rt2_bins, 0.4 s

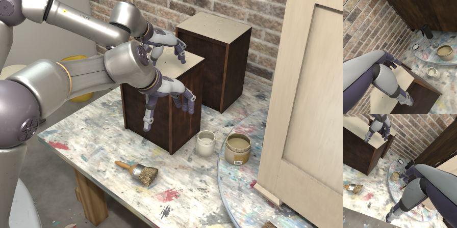R 516 -25 445, 0 0 -100, 95 30 0, 106, tips 16 -12 136, 28 115 137, 5 116 138, -18 116 134. L 653 244 419, 10 16 -98, -99 -5 -11, 101, tips 17 7 137, 28 -110 138, 5 -110 138, -17 -111 134. Camera 193 -695 1048, 35 70 -63, 89 -45 0

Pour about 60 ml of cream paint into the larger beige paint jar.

0 128 128 128 128 128 128 0 128 128 128 128 128 128 128 128 128 128 128 128 169 91 97 127 121 135 13 128 128 128 128 128 128 128 128 128 128 128 128
